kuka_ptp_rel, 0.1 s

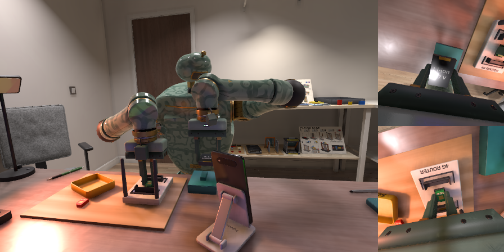R joints 106 11 -64 74 128 -141 -67, 649 -54 45, 1 1 -100, -1 100 1, 19. L joints 130 30 -92 99 142 -114 107, 574 111 92, 0 -1 -100, 0 -100 1, 49. Torso joints 75. Base. Camera 1174 176 301, -97 -19 -17, -19 98 -4

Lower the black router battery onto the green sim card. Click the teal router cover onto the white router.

R: PTP_REL {A1 0.07, A2 0.09, A3 -0.14, A4 0.08, A5 0.33, A6 -0.03, A7 0.13}
R: GRIP(32.7)
L: GRIP(34.9)
